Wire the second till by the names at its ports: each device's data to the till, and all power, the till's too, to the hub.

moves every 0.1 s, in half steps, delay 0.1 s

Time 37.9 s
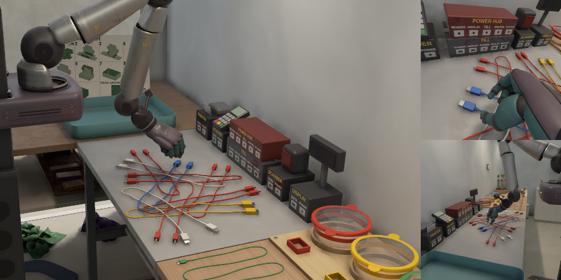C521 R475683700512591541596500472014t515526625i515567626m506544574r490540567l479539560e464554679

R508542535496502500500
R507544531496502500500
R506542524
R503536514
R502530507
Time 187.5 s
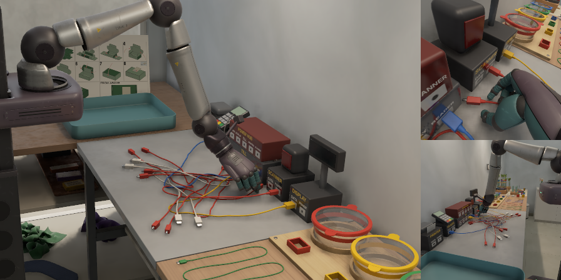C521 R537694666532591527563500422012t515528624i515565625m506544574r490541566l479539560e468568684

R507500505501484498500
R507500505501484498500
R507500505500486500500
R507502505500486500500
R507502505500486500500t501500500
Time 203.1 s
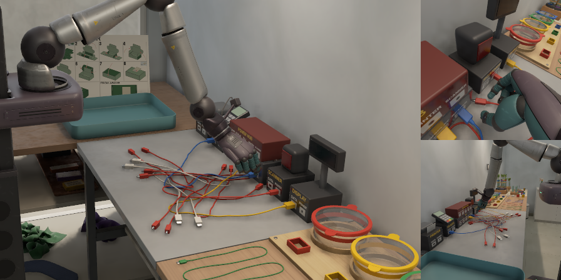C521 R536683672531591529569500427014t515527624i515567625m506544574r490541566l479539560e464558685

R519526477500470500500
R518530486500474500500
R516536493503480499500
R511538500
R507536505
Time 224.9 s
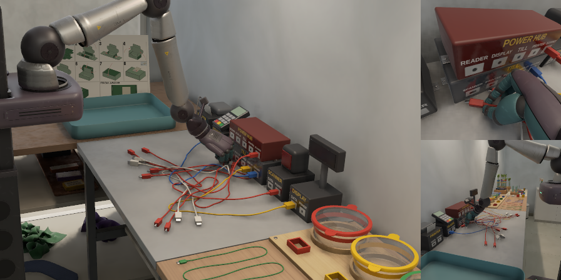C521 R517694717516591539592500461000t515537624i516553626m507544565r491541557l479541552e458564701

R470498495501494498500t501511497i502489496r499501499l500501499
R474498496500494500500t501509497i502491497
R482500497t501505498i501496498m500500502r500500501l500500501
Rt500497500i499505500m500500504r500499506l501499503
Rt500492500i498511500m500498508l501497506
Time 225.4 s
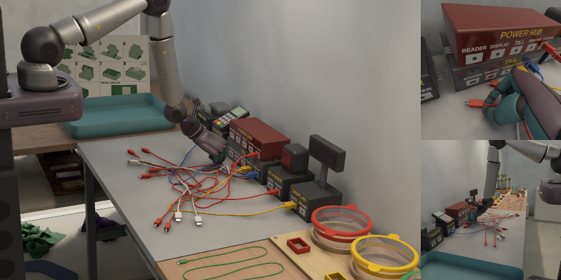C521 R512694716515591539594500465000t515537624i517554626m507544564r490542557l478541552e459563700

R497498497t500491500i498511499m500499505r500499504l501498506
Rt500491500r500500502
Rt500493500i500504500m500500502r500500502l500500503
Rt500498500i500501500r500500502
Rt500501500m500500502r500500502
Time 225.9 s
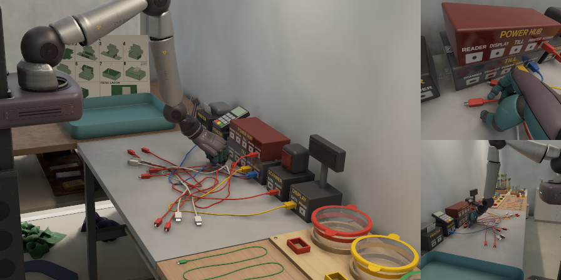C521 R511694716514591539594500465013t515526624i515566625m507543571r490541563l479539559e459563700

Ri500499500m500500502r500500502
Rm499500502
hold
Rm500501501
Rm500501501
hold
R501500498500498500500
R501500498500494500500
R502498501500490500500
R502498501500486500500
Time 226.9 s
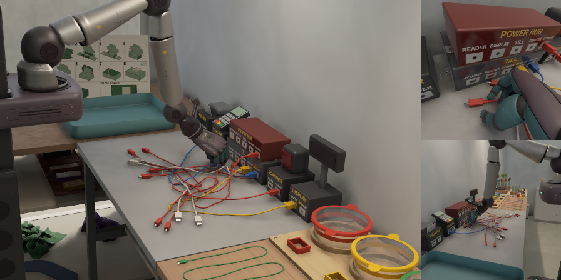C521 R511694716514591540594500466012t515528624i515565625m506544574r490541565l479539560e459563699

R504498501498486499500
R504498501498486499500
R504498501498486499500
R504498501500486500500
R504498501500486500500
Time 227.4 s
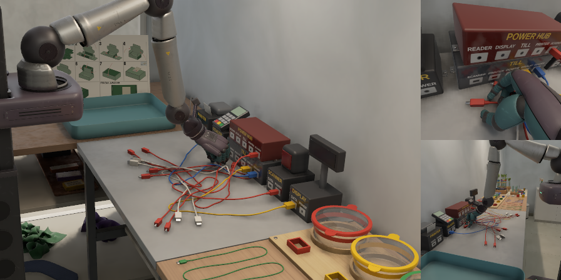C521 R512694717510591540597500476012t515528624i515565625m506544574r490541566l479539560e461563696

R504498501500486500500
R502498501498486499500
R501498503497484501500
R501498503497484501500
R501498503500486500500
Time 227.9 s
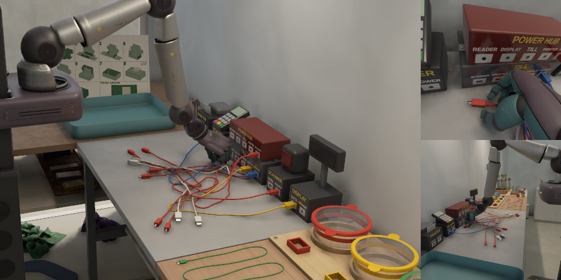C521 R513694717506592540599500486012t515528624i515565625m506544574r490541566l479539560e463563692

R500498504500486500500
R499498504500486500500
R501498503498486499500
R501498503498486499500
R500498504498486499500
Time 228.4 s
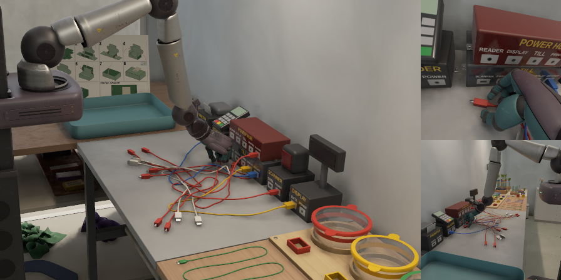C521 R513694718502592539600500496012t515528624i515565625m506544574r490541566l479539560e465563687

R499498504498486499500
R499498504500486500500
R499498504500486500500
R499500502499488502500
hold
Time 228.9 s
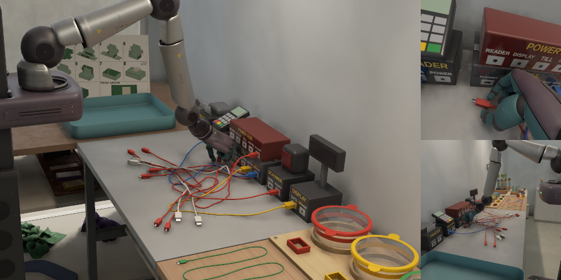C521 R513694719498593538600499507012t515528624i515565625m506544574r490541566l479539560e466563684

hold
hold
hold
Rt500504500i500496500
hold
Rt500504500i500495500
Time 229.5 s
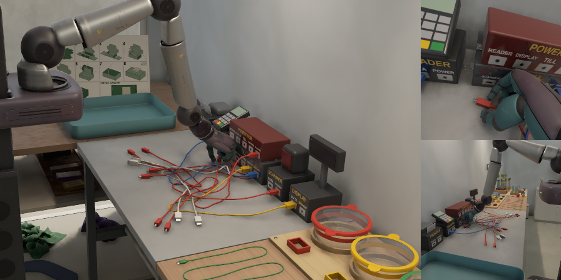C521 R513694720496593537599500510011t515528624i515565625m506544574r490541566l479539560e467563682

Rt500504500i501495500
Rt500504500i501495500
Rt500504500i501495500
Rt500501499i500498499
Rt500505498i500494498m500500499r500500499l500500499
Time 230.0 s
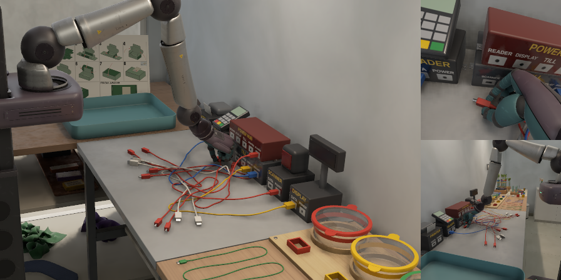C521 R513694720496593537599500510003t515533625i516559626m506544574r490541566l479539560e467563682

Rt501509497i501491496m500500497r500500497l501500497
Rt501511497i502490497
Rm500500497r500500497
Rm500500497r500500497l501500497
Rm500500497
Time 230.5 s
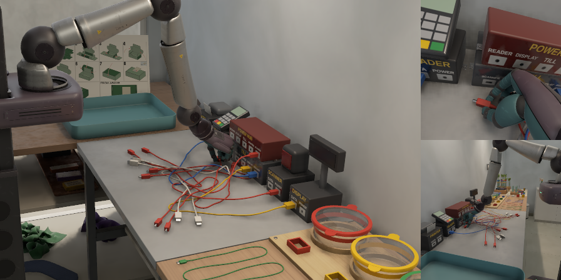C521 R513694720496593537599500510002t515534624i517558625m506544571r490541563l479539557e467563682

Rm500500497r500500497
Rm500500497r500501497l500500498
hold
Rm500500497r500501498l500501498
hold
R500498500m500500497r500501498
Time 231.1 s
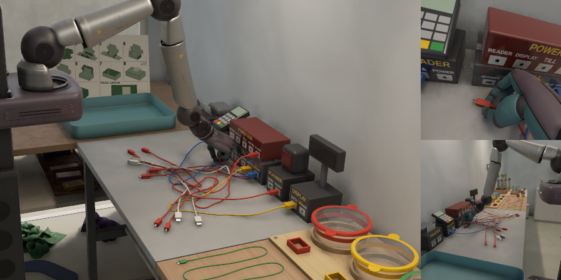C521 R513694720496593537600500510002t515534624i517558625m506544566r490541558l479540553e467563682

hold
Rm500501498l500501499
hold
R498498499
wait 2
R492486499t502514495i501486494r499501500l500501500
R483474500t503516495i502485494
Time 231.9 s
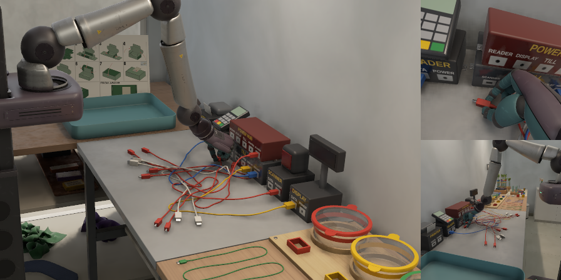C521 R513694720496593537600500510002t515534624i517558625m506545563r490542556l478541551e467563682

R461470502503500499500i502484494
R438474504504500500500t502516495
R420478508506502500500
R411480513506504500500
R409480521504508500500
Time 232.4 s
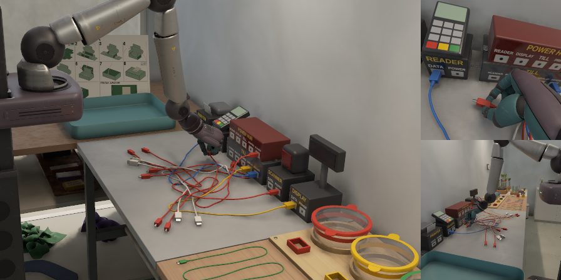C521 R502689721496592540600500509001t515535624i516558625m506545563r490543556l478542551e464557684

R408482529504514500500
R410484540504524501500
R412486550502532501500
R420488557502538501500
R428490560500542500500
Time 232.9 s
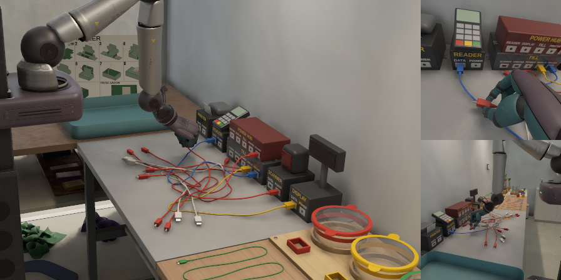C521 R484685729502591542600500494001t514535624i516558625m506545563r490543556l478542551e455553697

R439492558500544500500
R448494557500544500500
R458496553500544500500
R468498550500544500500
R476500546500546500500e445510549
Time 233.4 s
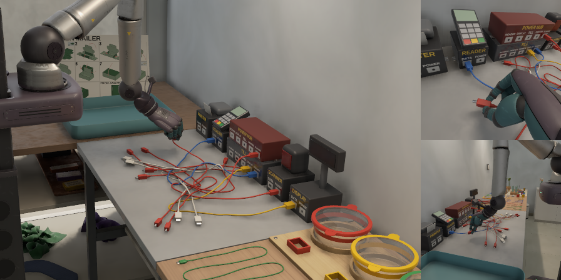C521 R473684741516590540593500464001t514535624i516558625m506545563r490543556l478542551e439552715

R483502545500546500500
R487502544500546500500
R491504541500546500500
R493504540499548502500
R493504540499548502500
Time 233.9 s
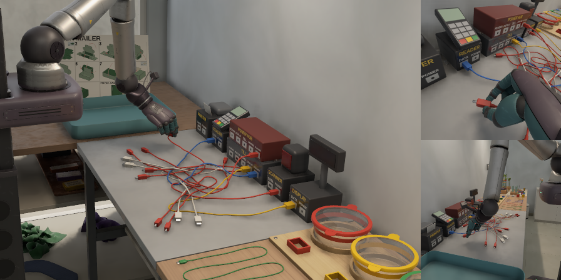C521 R471685751528590533576500435001t514535624i516558625m506545563r490543556l478542551e431555723

R495504541499548502500
R495504541500546500500t504515495i503483493
R496504539502544501500
R495504536502542501500
R496502528500534500500
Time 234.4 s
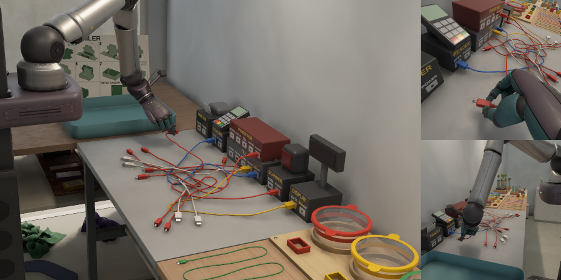C521 R470686759537591521550500414001t515535624i516558625m506545563r490543556l478542551e432564726

R496502522500526500500
hold
hold
hold
hold
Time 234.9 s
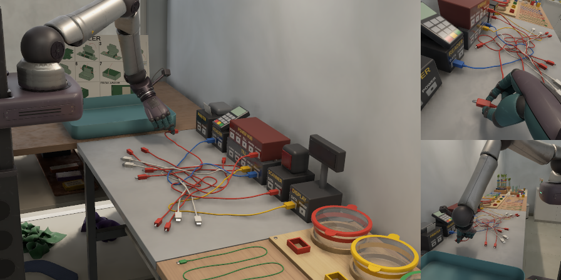C521 R470687763539591516537500407001t515535624i516557625m506545563r490543556l478542551e433570728

B501500500
B509500500
B521500500
B528501501
B525501500
R500498500500502500500
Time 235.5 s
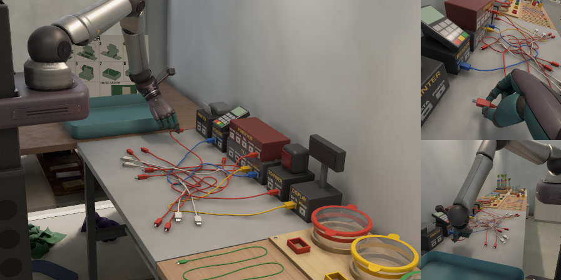C521 R476686766539591516538500407001t515535624i516557625m506545563r490543556l478542551e439570731

hold
hold
hold
hold
hold
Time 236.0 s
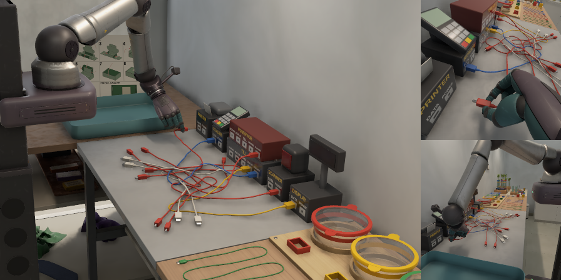C521 R478686767540590516537500407001t515535624i516557625m506545563r490543556l478542551e442570733

hold
hold
R514504503
R528510511
R541514516
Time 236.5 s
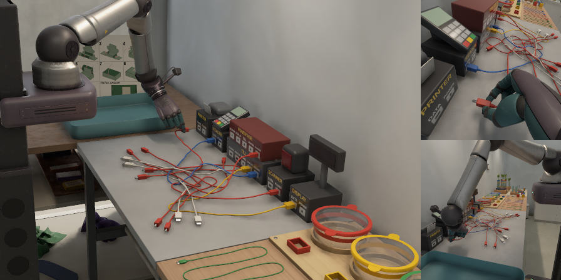C521 R480687768539591516537500407001t515535624i516557625m506545563r490543556l478542551e442570733

R541514516
R531510510
R516504504
hold
hold
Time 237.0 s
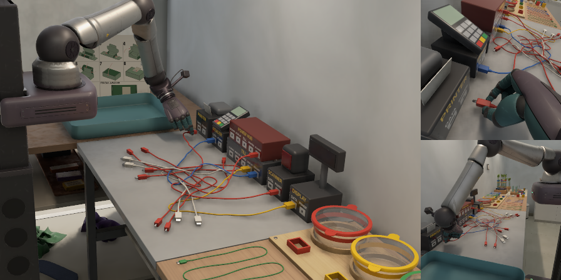C521 R487689771539591515537500407001t515535624i516557625m506545563r490543556l478542551e444576733

hold
hold
hold
R497498497
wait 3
R503500499501502498500
R506502502502506494500
R509502504503510493500
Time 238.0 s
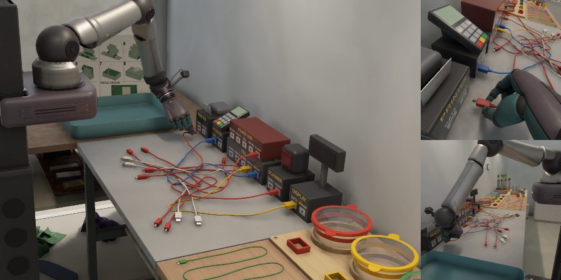C521 R487689771540590516536500407001t515535624i516557625m506545563r490543556l478542551e444576733

R513504505504512491500
R517502506503510493500
R519502507
R517500506501504496500
R516500504
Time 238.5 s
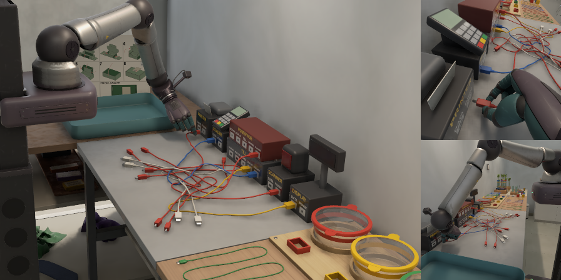C521 R490690772545588514530500405001t515535624i516557625m506545563r490543556l478542551e444580734

R510498502
hold
hold
hold
R507496503505506510500t506524490i505475488m500500501
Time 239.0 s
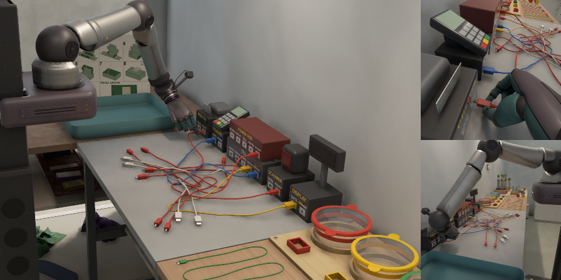C521 R491690773546588514529500404001t514535624i516558625m506545563r490543556l478542551e444582734

R512492507507514516500t507532484i507467482
R513494509508518512500t507533484i507467481
R510498508506518500500i507466481m500500499
R509502505506508490500
R509504504506496485500
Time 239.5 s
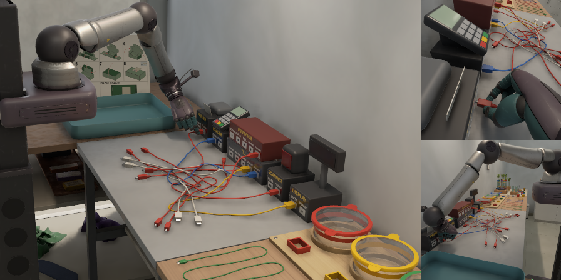C521 R492690774543590513520505402000t514537623i516558625m506545563r490543556l478542551e446583733

R513500501503488493500
R515494499500484504500
R516490502498492516500
R517490506497502518500
R510494508499510508500
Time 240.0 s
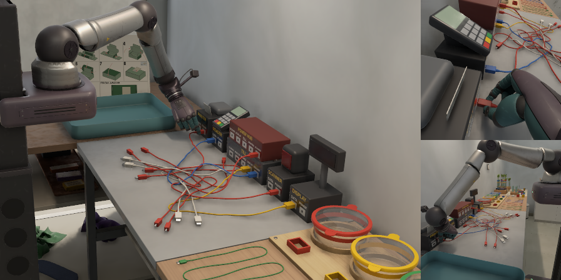C521 R493690774541590516525505403000t514537623i516558625m506545562r490543556l478542551e447582732

R508498507503512493500
R507500505503506486500
R507500503503498486500t510531485
R509498504502494494500
R511496504502494501500
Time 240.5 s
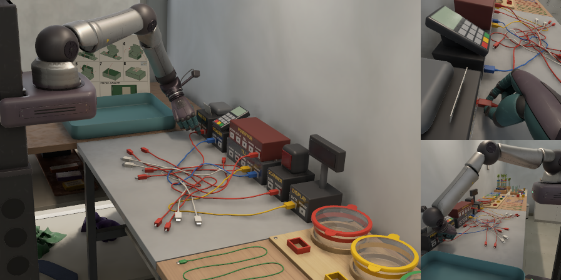C521 R493690774544589514521505402000t513538623i516558626m506545562r490543556l478542551e447584733

hold
hold
hold
R506498500t511535480i509460475
R501498498t509531484i507465480
R499498497t503511496i502487495
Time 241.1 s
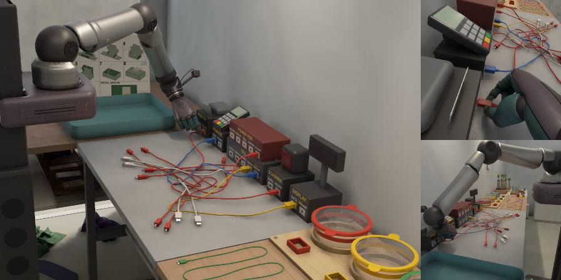C521 R493690774542590514522505403000t513538623i516558626m506545562r490543556l478542551e447583732

Rt500499500i500501500
Rt500497500i500503500
R501498498t500495500i499505500
Rt501494500i499505499m500499505r500499502l501498502
Rt501495501m500499504r500498506l500499503
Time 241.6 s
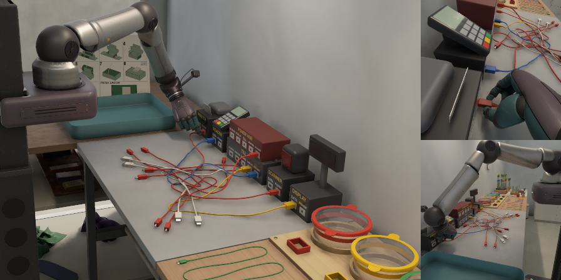C521 R494690774543589515523505403004t513534623i516562626m506545562r490543556l478542551e447582732

Rt502497501i500501500m500499508r500499504l501498505
R497496497498500499500m500500505r500499503l500499503
R490484494494500498500r500500502l500500502
R480470490490500498500m500500502l500500502
R462454481490496498500m500500502r500500502e479452505
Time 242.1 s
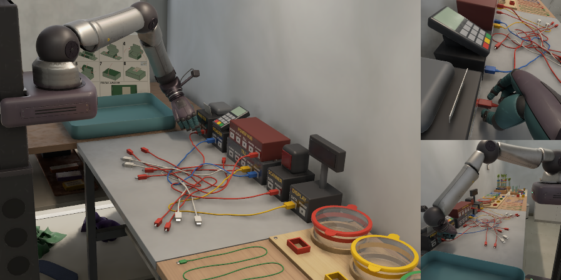C521 R493690774543589514523504403010t515529624i515565626m507544570r490541562l478540556e447582732

R449448470494490498500m500500502r500500502
R450458464498478499500m500500502r500500502l501500502
R458476458500466500500m500500502r500500502
R468490460499458502500
R473498460499454502500t500499500l500499501
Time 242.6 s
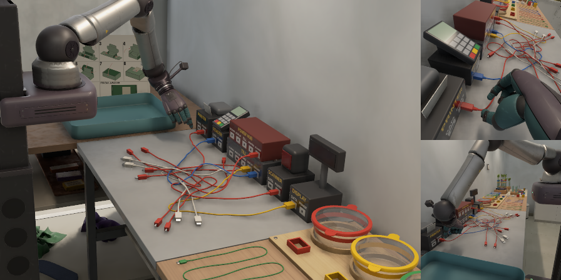C521 R485682769543589515533500406010t515529624i515565626m507544573r490541565l478540559e443569732

R475498460499452502500r500499501
R475500460500452500500
R476498463500452500500
R476500463500452500500
R476500463499452502500
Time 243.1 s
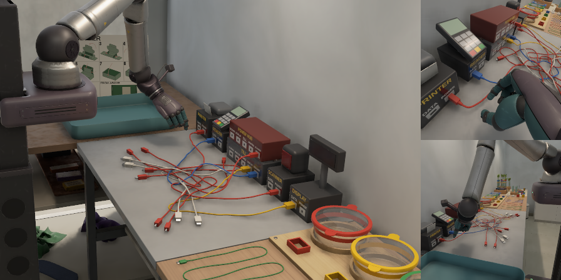C521 R479681761535589528563500423011t515528624i515565626m507544574r490540566l478539560e440558729

R476500461499452502500
R476500461500452500500
R476500461500452500500
R476500463500452500500
R476500463497450501500
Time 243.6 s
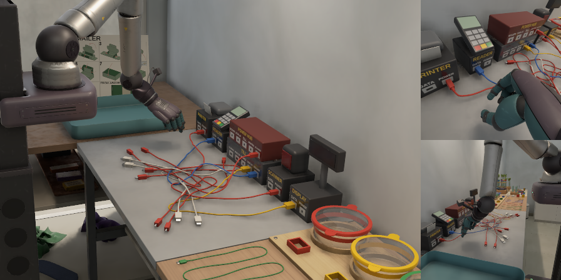C521 R474682754523590538586500449011t515528624i515565626m507544574r490540566l478539560e438552727

R478500464498450499500
R478500464500450500500
R477500465500452500500
R477500465500452500500
R475500465499452502500
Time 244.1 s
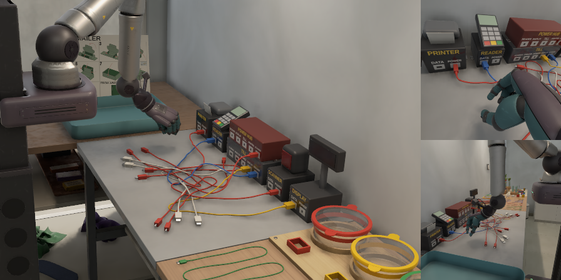C521 R469682747508590542599499483011t515528624i515565626m507544574r490540566l478539560e442550723

R475500465501452503500i500501500
R475500465502450501500
R477500465500450500500
R477500465500450500500
R476500467500452500500
